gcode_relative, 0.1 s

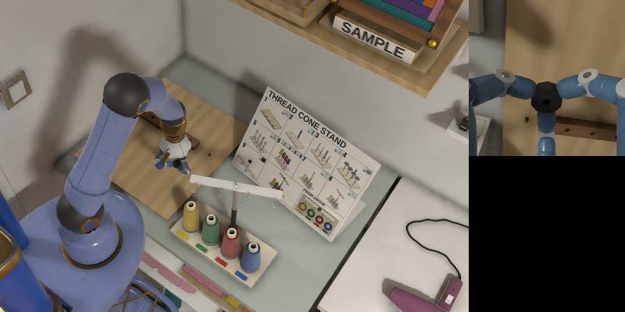R 418 7 100, 1 0 -100, 33 94 0, 22, tips 0 -19 131, 17 9 131, -16 9 131. Base. Camera -275 -647 1439, 50 32 -80, 59 -81 4

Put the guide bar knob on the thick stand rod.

G91 G1 X2.1 Y-15.4 Z18.6 A0.1 B0.1 C3.5 S7.3
